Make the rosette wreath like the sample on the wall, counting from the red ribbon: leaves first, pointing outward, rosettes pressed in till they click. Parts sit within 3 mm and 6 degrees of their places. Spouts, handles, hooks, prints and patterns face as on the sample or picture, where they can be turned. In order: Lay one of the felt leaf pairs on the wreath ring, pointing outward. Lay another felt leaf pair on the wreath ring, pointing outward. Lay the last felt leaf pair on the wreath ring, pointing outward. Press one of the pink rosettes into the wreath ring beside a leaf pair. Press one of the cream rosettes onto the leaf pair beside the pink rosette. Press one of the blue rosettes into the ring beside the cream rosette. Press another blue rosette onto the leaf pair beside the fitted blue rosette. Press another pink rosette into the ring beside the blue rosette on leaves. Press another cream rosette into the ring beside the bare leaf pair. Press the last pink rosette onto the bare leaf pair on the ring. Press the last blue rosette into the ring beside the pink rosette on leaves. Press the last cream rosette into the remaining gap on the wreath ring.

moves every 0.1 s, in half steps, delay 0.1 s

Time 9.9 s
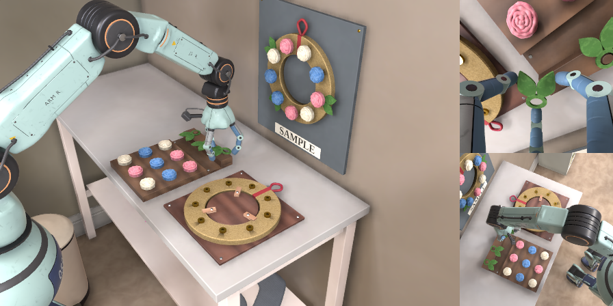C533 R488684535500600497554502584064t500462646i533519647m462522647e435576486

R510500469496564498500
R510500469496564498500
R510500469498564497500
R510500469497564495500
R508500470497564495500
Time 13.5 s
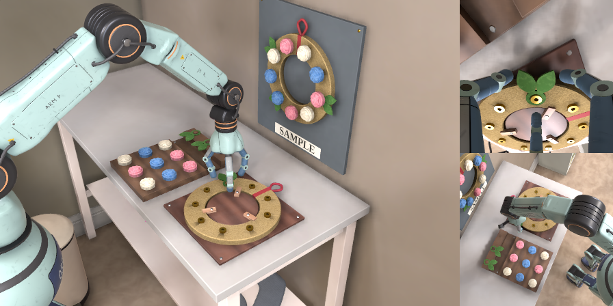C533 R494693515501600491591495460081t500455646i538522647m451528646e440576479

R499466503t500499500i501501500m503498500
R498460508t500499500i501500500m502499500
R491468524t500498500i503501500m504498500
R482484540503500501500
R473494562505500501500
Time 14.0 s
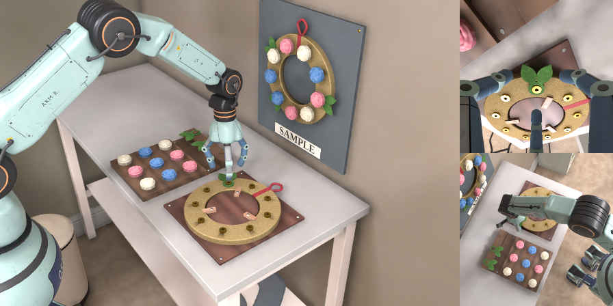C533 R493684519502600491591495460076t500455646i539523647m459524647e436573480

R465500575505500501500m501499500
R461502585505500501500
R464500585504502500500
R462502586505502501500
R461502585507500500500
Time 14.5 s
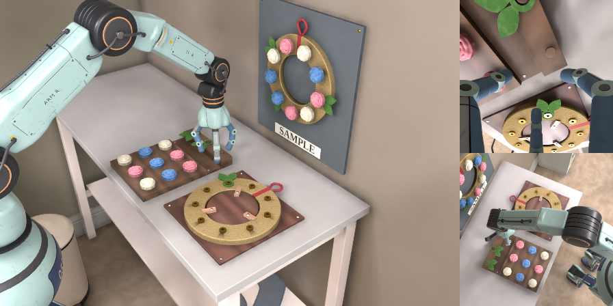C533 R483684540501600495591497459076t500454646i540523646m460523647e432577490

R463504581507500500500
R469502571
R477502552503500501500
R486502531504500500500
hold
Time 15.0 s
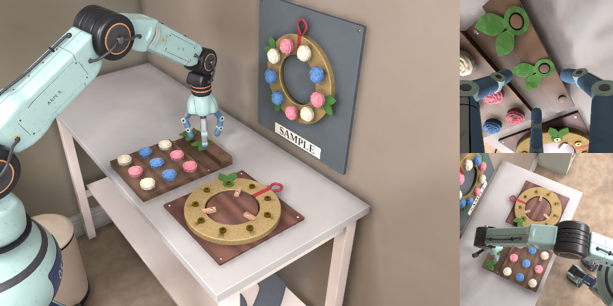C533 R475684558500600499591500459076t500454646i540523646m460523647e429582497

R499500503
hold
hold
R500506500
R500514500500498500500
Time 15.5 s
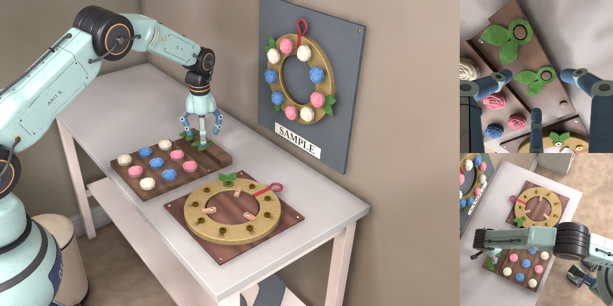C533 R474685560500600501591500458076t500454646i540523646m460523647e429582497

R499524498
R499530498
R500528500
R500520500
R500508500
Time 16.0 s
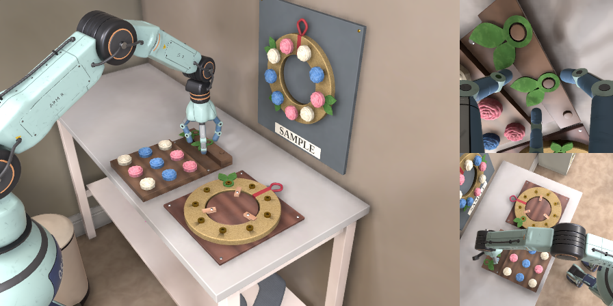C533 R474691560500600501591500459076t500454646i540523646m460523647e430585499

hold
hold
Rt500508500i497499500m507496500
hold
Ri498499500
hold
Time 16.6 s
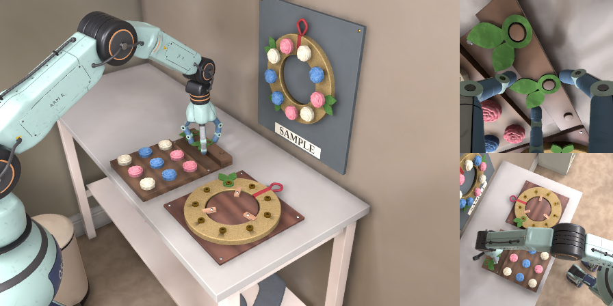C533 R474692560500600501591500459066t500461647i538522646m465520647e430586499

hold
hold
hold
hold
hold
R500490500
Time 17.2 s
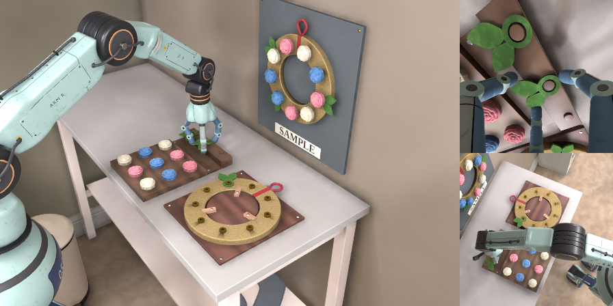C533 R474692560500600501591500459064t500462646i538522646m467519647e430586499

R500478500
R499464498
R501452495498498501500
R509458479500490500500
R516470459501484502500
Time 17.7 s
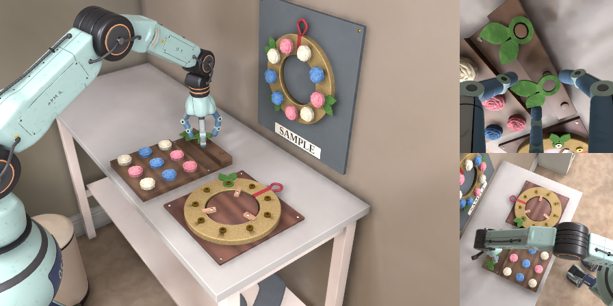C533 R474684559500600500592500460064t500462646i538522646m467519647e429582497

R523484436501476502500
R530494416503466501500
R532498408503462501500
R534500407501464502500
R534500407503464501500
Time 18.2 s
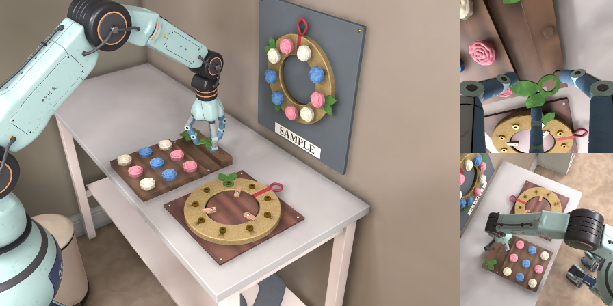C533 R481680541499600502599501485064t500462646i538522646m467519647e431572486

R535500404502462499500
R535500404502462499500
R534500407503462501500
R533500405502462499500
R533500405502462499500
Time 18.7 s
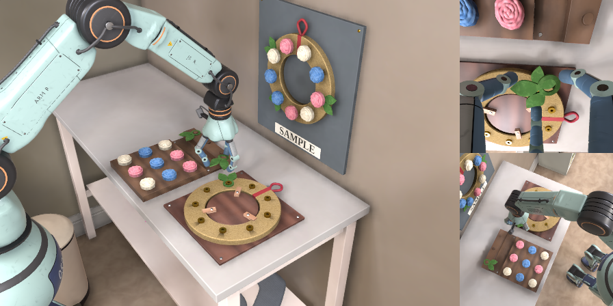C533 R491680515498600505598501520064t500462646i538522646m467519647e435566472

R535498404502460499500
R535500404502462499500
R535500404502462499500
R534500407502462499500
R534500407502462499500
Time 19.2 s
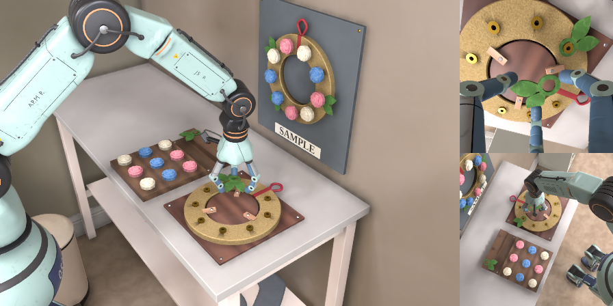C533 R500680488497600507584499554064t500462646i538522646m467519647e439564459

R533500405503462498500
R530500411503464498500
R529500421502468499500
R522502441501478497500
R513500467501488497500
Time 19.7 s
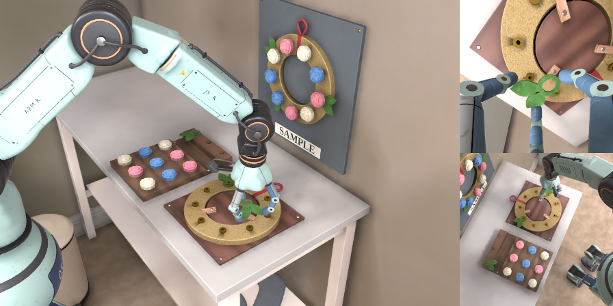C533 R509680464496600509561496579064t500462646i538522646m467519647e443565448

R505500485500494500500
hold
hold
hold
R500506500
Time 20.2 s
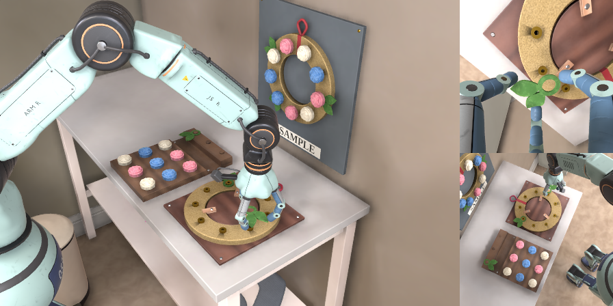C533 R511680459496600509556495582064t500462646i538522646m467519647e444566446

R499514498
R499526498
R500536500500502500500
R500540500
R500540500500502500500
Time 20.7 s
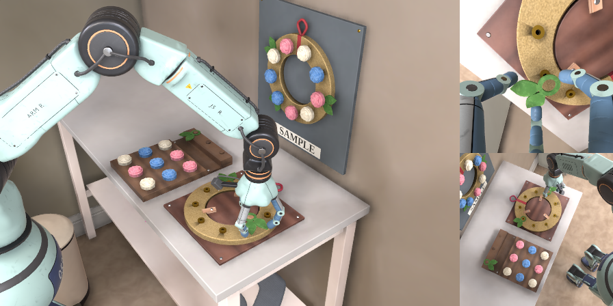C533 R511687459496600509557495582064t500462646i538522646m467519647e446569446

R502528499
R500518500
hold
R500502500
hold
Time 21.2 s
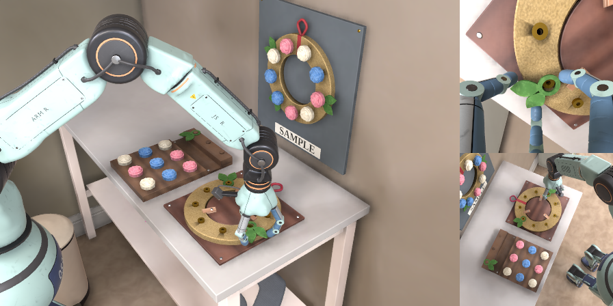C533 R511692459496600509558495582064t500462646i538522646m467519647e449572447

hold
Rt500493500i509505500m494503500
Ri511506500
hold
hold
hold
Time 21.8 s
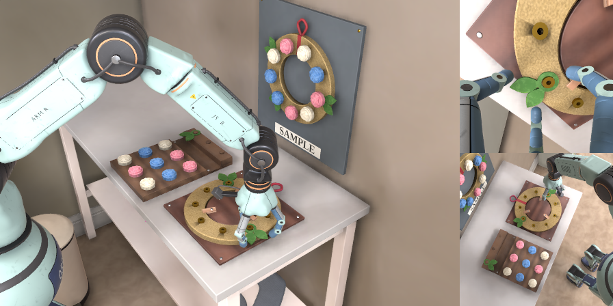C533 R511692459496600509558495582081t500455646i548528646m461522647e449572446

hold
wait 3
R500490500t500499500i495498500m499501500
R500480500
R498468501t500499500i495497500
R495462507i496497500
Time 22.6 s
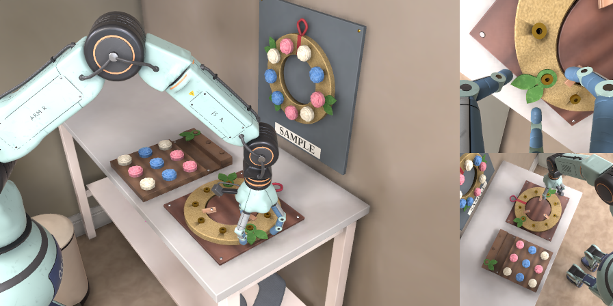C533 R511689459496600509558495582079t500455646i545526646m460523647e448571446

R488470528500496500500i496497500
R481484548499490498500
R472494572499486498500
R466498589499484498500
R462500598499484498500
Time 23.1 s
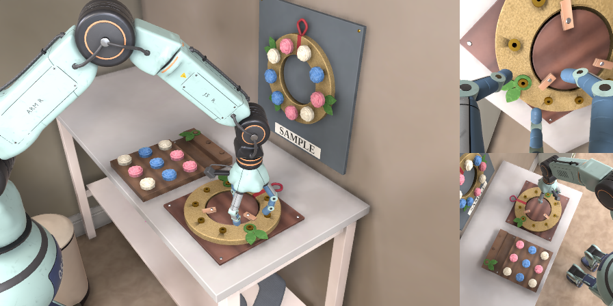C533 R506684471497600508551495586076t500454646i540523646m460523647e443566451

R458500600499482498500
R459500597499482498500
R460500599499484498500
R460500599499482498500
R460500599499482498500
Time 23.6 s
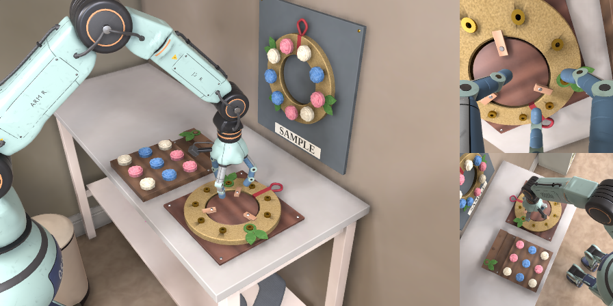C533 R494684499498600506536496593076t500454646i540523646m460523647e438565464

R462500598499482498500
R460502599499482498500
R460502599499482498500
R460500599499482498500
R459500597500484500500
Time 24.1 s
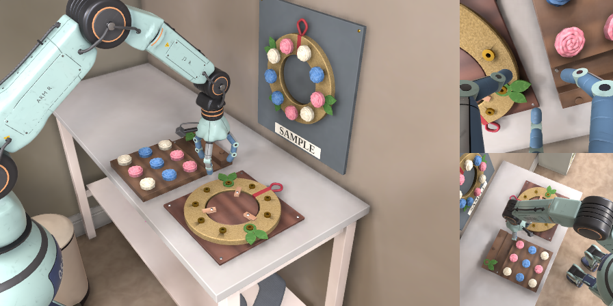C533 R482684529499600503517497598076t500454646i540523646m460523647e432569480

R461500596500484500500
R461500596499482498500
R460500599499482498500
R462502598499482498500
R461504596499482498500
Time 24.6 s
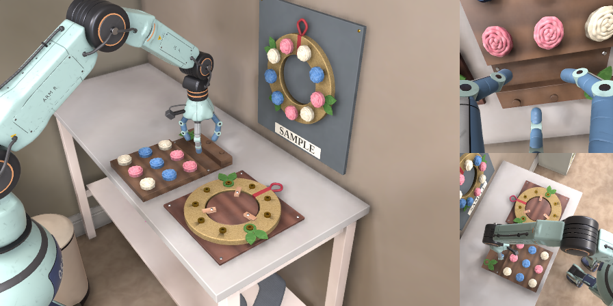C533 R472684553499600501503499600076t500454646i540523646m460523647e428575492

R461504594500484500500
R468504581500486500500
R476502558500490500500
R484502537500494500500
R494500517502496499500
